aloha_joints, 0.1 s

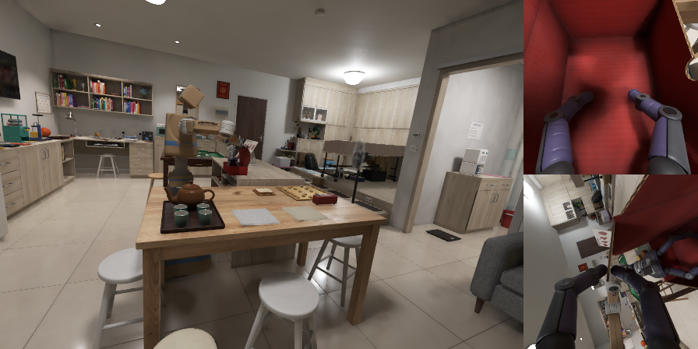R joints 96 48 -113 115 9 -5 -75, 483 -52 251, 48 86 -19, -38 1 -92, 4, tips 0 -13 145, 0 8 145. L joints 78 20 -94 71 -46 17 142, 454 28 18, -2 -65 -76, -100 2 0, 52, tips 0 34 146, 0 -34 146. Torso joints 458. Base. Camera -91 -1855 386, 39 90 -19, 92 -38 9
[1.366, 0.350, -1.644, 1.247, -0.803, 0.302, 2.475, 0.41, 0.000, 0.034, 0.146, 0.000, -0.034, 0.146, 1.684, 0.831, -1.978, 1.999, 0.158, -0.095, -1.303, 0.03, 0.000, -0.013, 0.145, 0.000, 0.008, 0.145, 0.458, 0.000, 0.000, 0.000]

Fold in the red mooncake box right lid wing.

[1.354, 0.339, -1.655, 1.233, -0.798, 0.287, 2.469, 0.49, 0.000, 0.035, 0.146, 0.000, -0.043, 0.148, 1.713, 0.829, -1.972, 1.994, 0.111, -0.080, -1.241, 0.21, 0.000, -0.023, 0.145, 0.000, 0.021, 0.147, 0.458, 0.000, 0.000, 0.000]
